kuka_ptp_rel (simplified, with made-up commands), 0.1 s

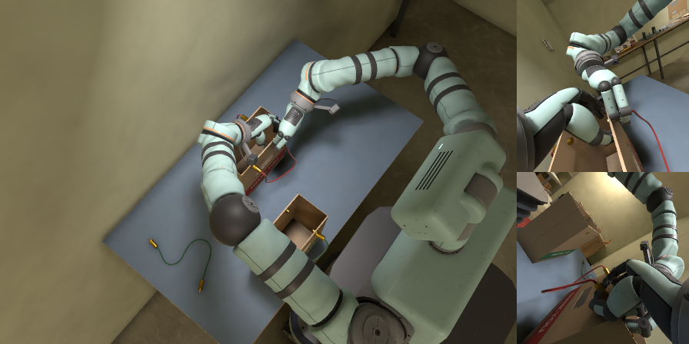R joints 58 59 -48 107 129 -54 -45, 468 -74 161, 16 39 -91, -13 92 38, 1, tips 19 30 90, 16 48 91, 6 38 53. L joints 119 26 -127 73 11 54 83, 487 -78 174, -32 -22 -92, -9 97 -21, 32, tips 11 -17 105, 17 -61 106, 3 -62 105. Torso joints 232. Base. Camera 172 406 1310, 23 -31 -92, -80 -60 0

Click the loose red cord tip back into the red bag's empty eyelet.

R: PTP_REL {A1 -0.01, A2 -0.64, A3 0.56, A4 -1.35, A5 2.54, A6 -2.67, A7 -2.13}
R: GRIP(0.0)
L: GRIP(33.2)
